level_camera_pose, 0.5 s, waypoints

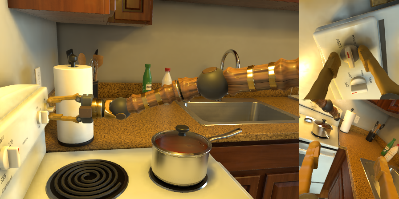R 738 115 864, -100 7 -1, -2 -14 99, 100. L -291 226 694, -99 0 -13, 0 100 0, 35. Camera 407, 1 26 97, 100 -4 0
R685529466400507499498486599100 L427556424401500487500600500035

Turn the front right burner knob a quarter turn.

L445549424401511487511599502049
